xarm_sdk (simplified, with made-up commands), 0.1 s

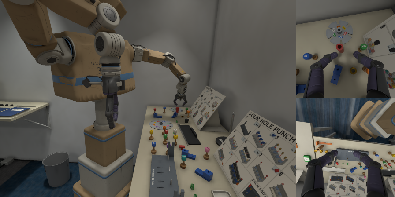R 345 -249 1089, 1 0 -100, -57 82 0, 40, tips 0 -29 146, 0 28 147. L 198 712 881, -23 55 -80, 93 37 0, 41, tips 0 29 146, 0 -29 147. Base. Camera 698 -584 1291, -53 81 -26, 83 55 1
right.set_servo_cartesian([344.6, -249.3, 1089.5, -179.9, 0.3, -145.1])
right.set_gripper_position(271)
right.move_thumb(0.0, -28.8, 146.5)
right.move_index(0.0, 28.0, 146.6)
left.set_servo_cartesian([197.7, 711.9, 881.3, -179.7, -36.8, 111.7])
left.set_gripper_position(275)
left.move_thumb(0.0, 28.7, 146.2)
left.move_index(0.0, -28.7, 147.1)
base.move(0.0, 0.0, 0.0)

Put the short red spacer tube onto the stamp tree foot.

right.set_servo_cartesian([344.2, -248.9, 1089.6, -179.9, 0.3, -145.1])
right.set_gripper_position(273)
right.move_index(0.0, 28.4, 146.8)
left.set_servo_cartesian([172.0, 734.5, 866.1, -180.3, -43.0, 106.1])
left.set_gripper_position(274)
left.move_thumb(0.0, 28.9, 146.3)
left.move_index(0.0, -29.1, 147.1)
base.move(-0.1, 0.0, 0.0)
